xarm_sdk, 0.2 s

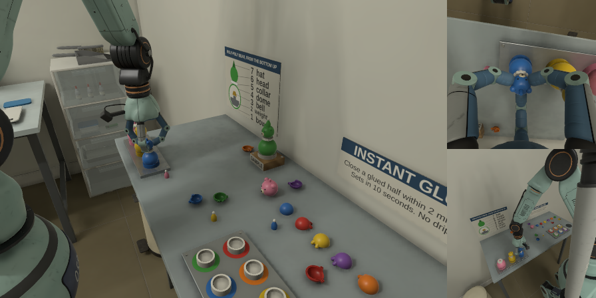R 274 242 864, 0 0 -100, 38 93 0, 22, tips 0 -20 131, 16 9 131, -17 9 131. Base. Camera 145 -501 1239, 38 79 -47, 89 -45 -4
arm.set_servo_cartesian([273.9, 241.6, 864.0, -179.8, -0.1, 157.7])
arm.set_gripper_position(133)
arm.move_thumb(0.0, -19.8, 130.7)
arm.move_index(16.1, 9.1, 131.2)
arm.move_middle(-16.7, 9.0, 131.0)
base.move(0.0, 0.0, 0.0)

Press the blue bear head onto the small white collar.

arm.set_servo_cartesian([273.8, 241.5, 860.2, -179.8, -0.2, 157.7])
arm.set_gripper_position(44)
arm.move_thumb(0.0, -10.8, 126.0)
arm.move_index(3.2, 1.1, 122.6)
arm.move_middle(-2.8, 2.2, 122.2)
